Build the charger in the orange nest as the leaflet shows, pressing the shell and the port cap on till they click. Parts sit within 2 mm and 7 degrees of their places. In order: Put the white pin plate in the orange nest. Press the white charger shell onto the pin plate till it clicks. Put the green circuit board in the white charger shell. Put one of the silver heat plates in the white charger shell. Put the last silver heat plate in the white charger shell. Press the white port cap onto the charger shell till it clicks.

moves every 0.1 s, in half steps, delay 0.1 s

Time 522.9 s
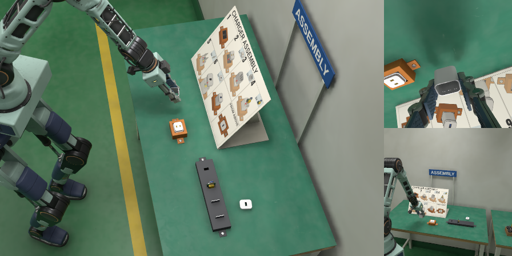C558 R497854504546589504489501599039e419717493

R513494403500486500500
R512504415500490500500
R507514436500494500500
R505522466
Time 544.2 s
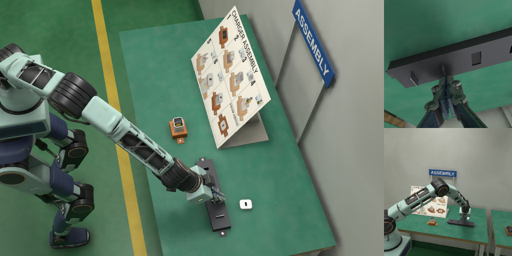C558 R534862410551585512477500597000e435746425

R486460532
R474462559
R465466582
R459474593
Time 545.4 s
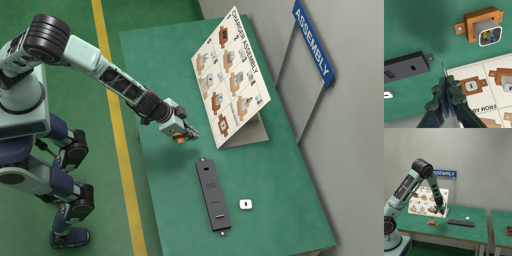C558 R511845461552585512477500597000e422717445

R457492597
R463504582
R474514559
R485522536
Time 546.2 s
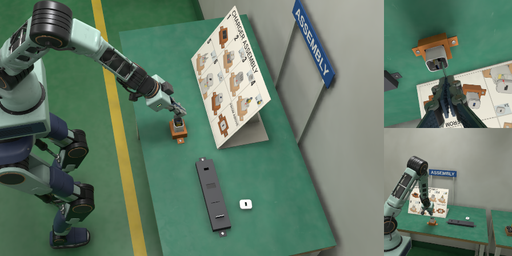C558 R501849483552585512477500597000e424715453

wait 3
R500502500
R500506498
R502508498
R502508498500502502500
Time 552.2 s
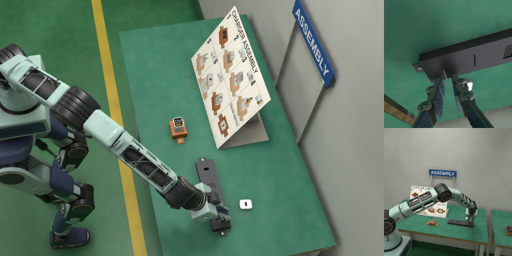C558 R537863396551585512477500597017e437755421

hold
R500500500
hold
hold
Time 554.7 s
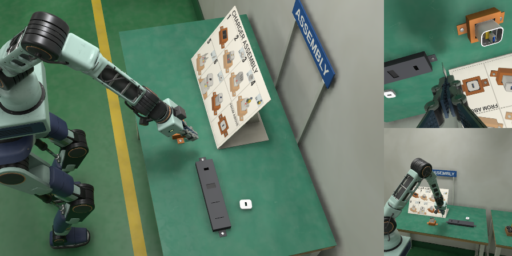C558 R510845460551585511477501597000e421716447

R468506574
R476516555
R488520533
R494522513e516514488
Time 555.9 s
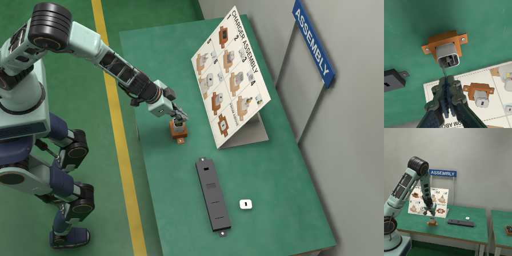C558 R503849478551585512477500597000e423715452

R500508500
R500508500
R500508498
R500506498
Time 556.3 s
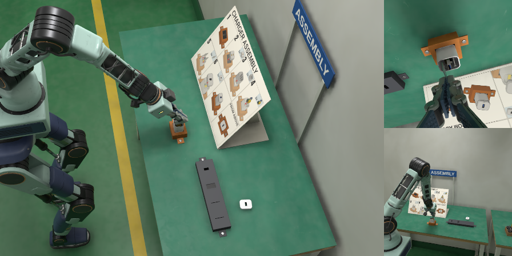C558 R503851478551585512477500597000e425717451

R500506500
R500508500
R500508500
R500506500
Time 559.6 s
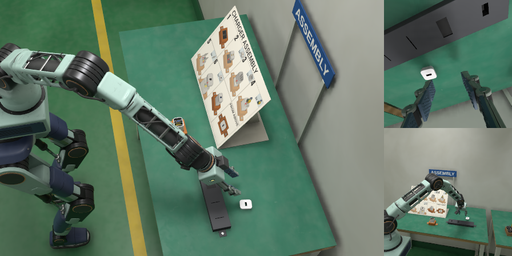C558 R547856418555584505492500600053e443744438

R527530461499504496500
R515528482
R505516495
hold
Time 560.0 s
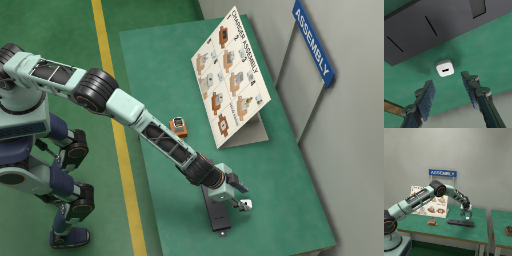C558 R554862409556583503494500600053e448755435

hold
hold
R506510501500498500500
R512520502
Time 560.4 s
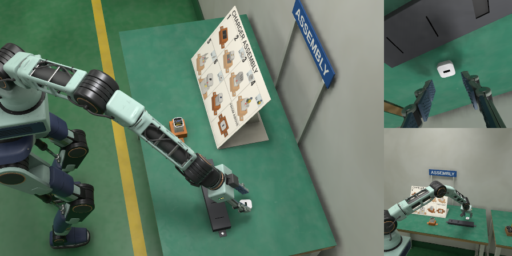C558 R554863409556583503494500600053e447756435

R510526501
R504522501500498500500
R502516500
R500512500
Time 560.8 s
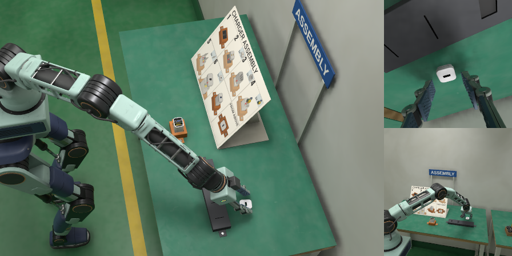C558 R556867409556583504493500600053e449760434

R500506500
hold
hold
R500500500500500500460
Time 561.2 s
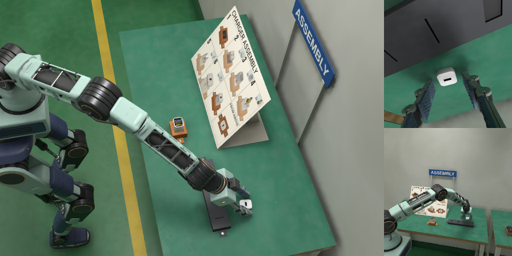C558 R556869409556583504493500600053e449762434

R500500500500500500460
R500500500500500500460
R500500500500500500460
R500500500500500500467
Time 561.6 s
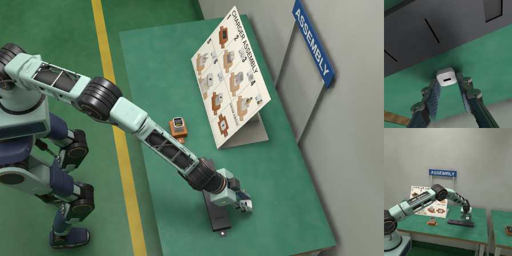C558 R556869409556583504493500600032e449762434

hold
hold
hold
hold
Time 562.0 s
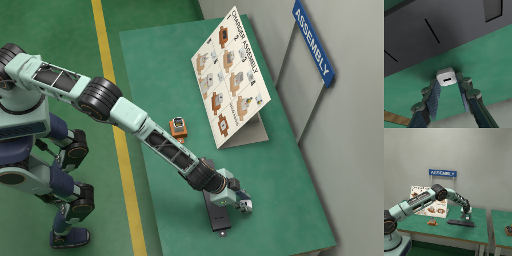C558 R556869409556583504493500600032e449762434

hold
R500486502
R495472507500504500500
R482462528500512500500
R465460550500520502500
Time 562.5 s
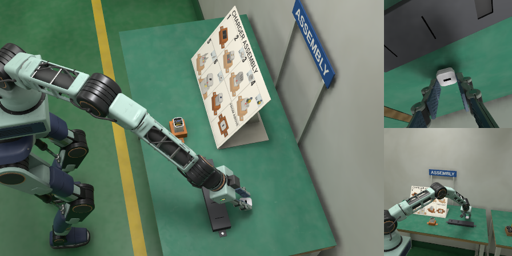C558 R555865410556583503495500600032e449759435

R453464566500528502500
R445470575500532502500
R446480571502536502500
R448484568502538502500
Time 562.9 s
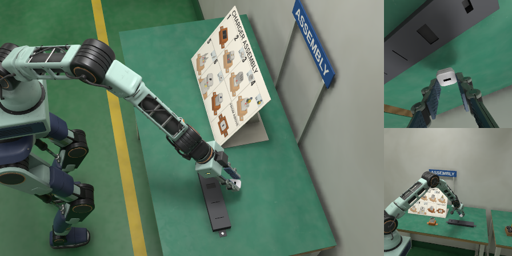C558 R544858424556582491516500599032e446740447

R451488564499536504500
R453488562499536504500
R458488559500538502500
R458488555498536502500
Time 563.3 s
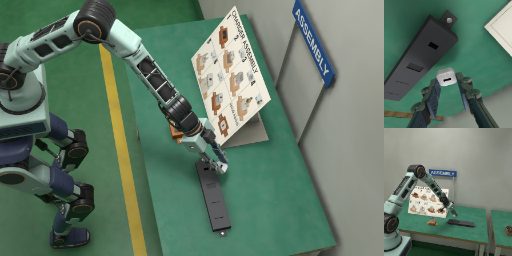C558 R534854438551583477543500590032e445731473

R458488555498536502500
R458488559500538502500
R460486559498538502500
R460486559498538502500
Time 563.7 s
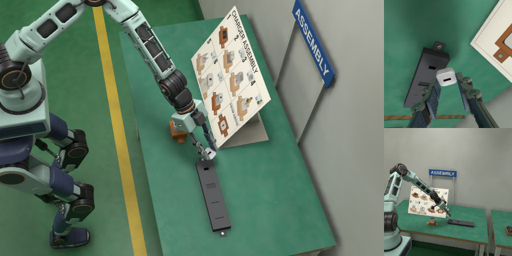C558 R525851449542583464565500576032e442734508

R457484561498538502500e446584644
R455484563498538502500e443582621
R453484566498538502500e440574601
R450486568498536502500e443566579
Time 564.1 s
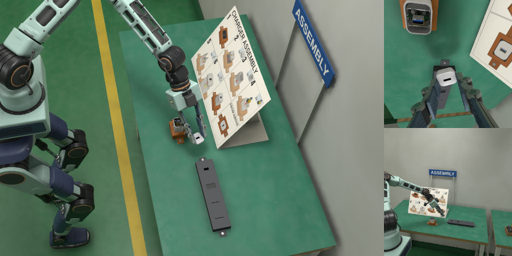C558 R515847462530583453584500554032e430750538

R448488572498536502500e443556565
R443490577500534502500e442546555
R448498570500528502500
R458510559500522502500
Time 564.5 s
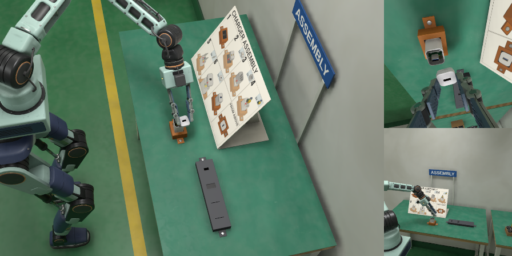C558 R503844478518583446595500531032e418761553

R475522535500512502500
R490526515500506502500
R497518504
hold
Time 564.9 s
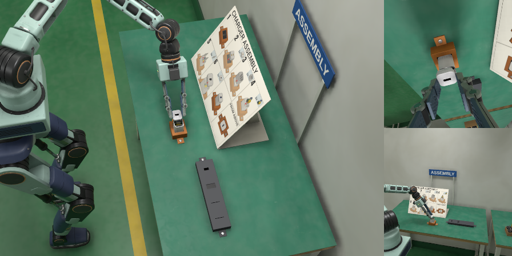C558 R499848484512582444597501523032e413767557

hold
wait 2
R501500496
R503500492
R503500490
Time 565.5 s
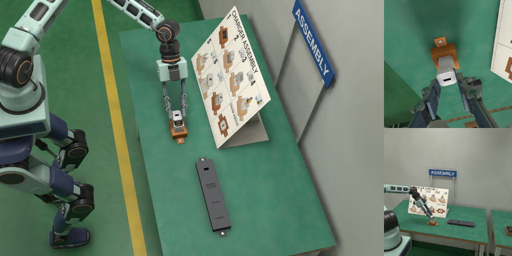C558 R499848484512582445597501523032e413767557

R505500493
R503502492
R503502490
R503500490500502500500
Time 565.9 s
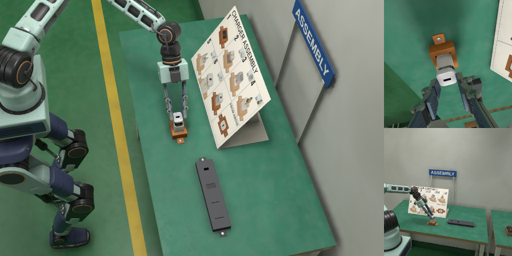C558 R500848482512582445597501523032e415767556

R503500492
R503504494
R500510498
R500510500
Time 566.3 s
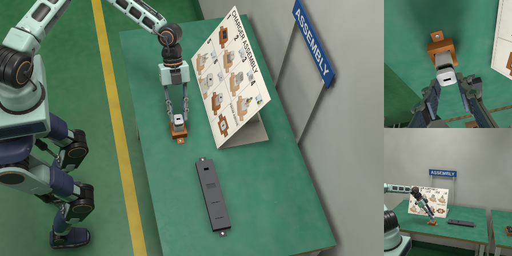C558 R500849480512582445598501522032e416767556

R500508500
R500506500
R500506500
R500508500
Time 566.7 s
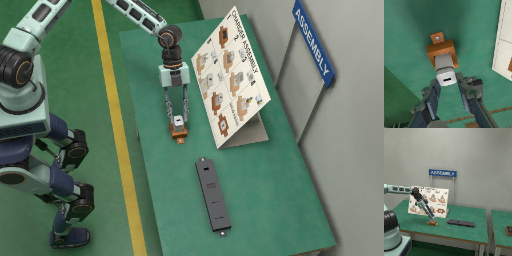C558 R500851480512582445598501522032e416768556

R500508500
hold
R498504500500500500500
hold
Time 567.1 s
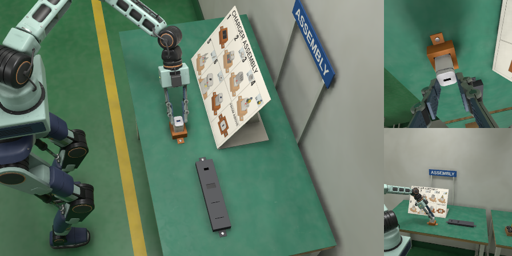C558 R500851480512582444598501522032e416768556

hold
R500508500
R500512500
R498516500
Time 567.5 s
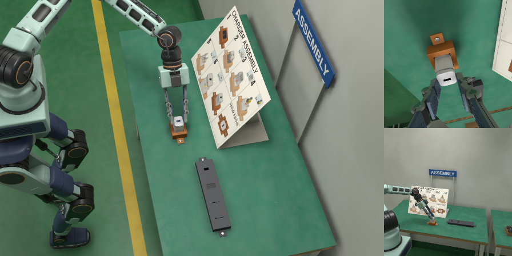C558 R500851480512582444598500522032e416769556

R498518500
R498520500
R498524500
R498528500
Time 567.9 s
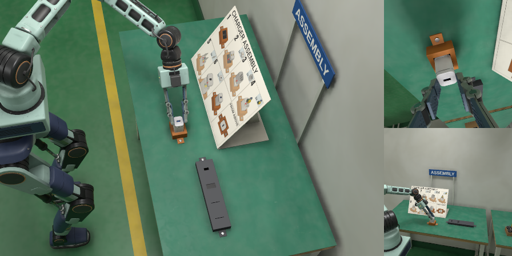C558 R500852480513582444597500522032e416769556

R498532500
hold
hold
R498526498e506512499
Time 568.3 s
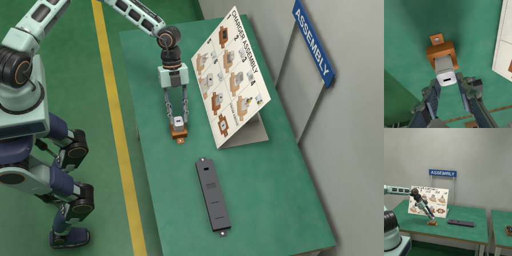C558 R500852481513581443597500522032e416770556

R500522498
R500516498
R500510500
R500506498
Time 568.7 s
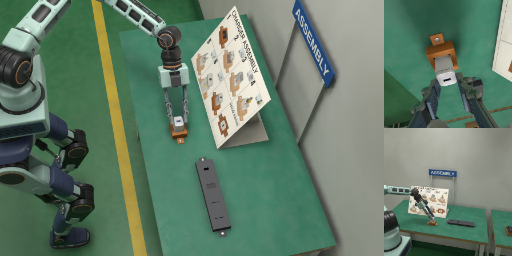C558 R500852481513582444598500522032e416770556

R500502498502500502511
hold
R498500500
R498500500
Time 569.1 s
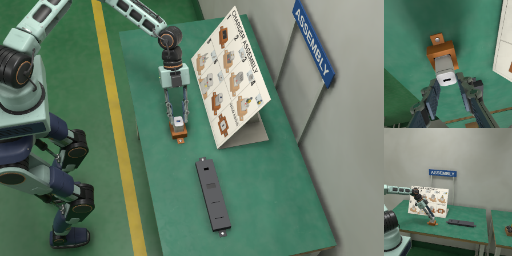C558 R500852480512582444598501522038e416770556

R500498500
R500484500
R499466504
R495444522
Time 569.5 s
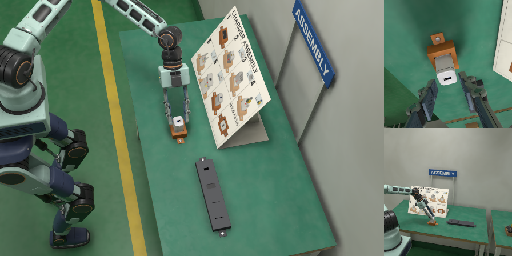C558 R500851480512582444598501522043e416768556

R492432543
R487428565e455482516
R484432576e451486518
R484442575
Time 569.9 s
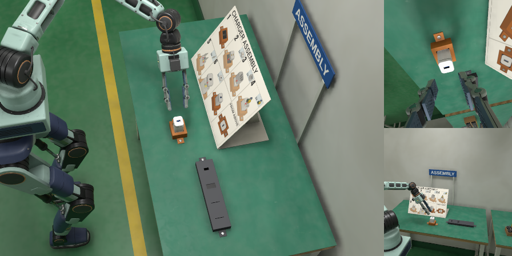C558 R498837489512582445598501522043e409763558

R485450565
R489462549
R494476531
R498488516
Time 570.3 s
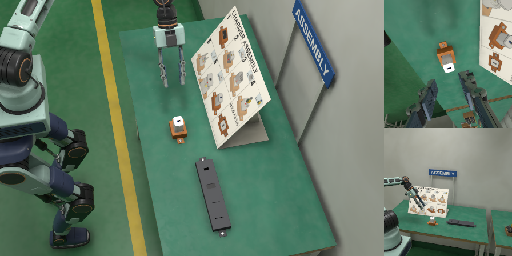C558 R495826503512582445598501522043e401759560

hold
hold
hold
hold
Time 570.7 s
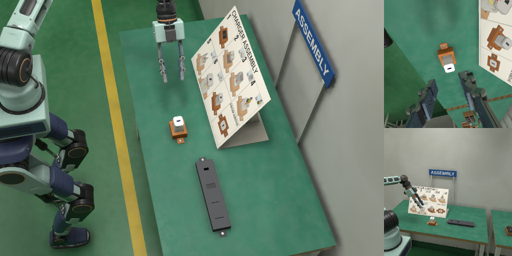C558 R495824505512582444598501522043e401759560

hold
hold
hold
hold
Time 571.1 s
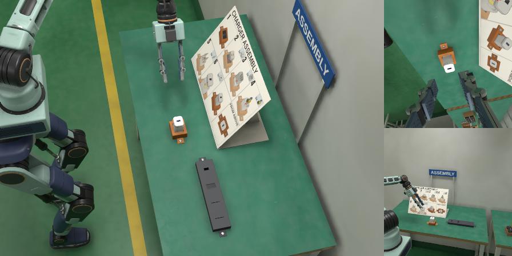C558 R495824505512582445598501522043e401759560

hold
hold
hold
hold
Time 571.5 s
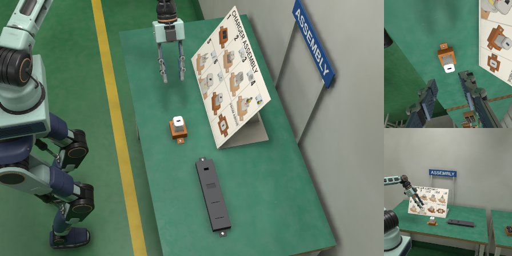C558 R495824505512582445598501522043e401759560

done
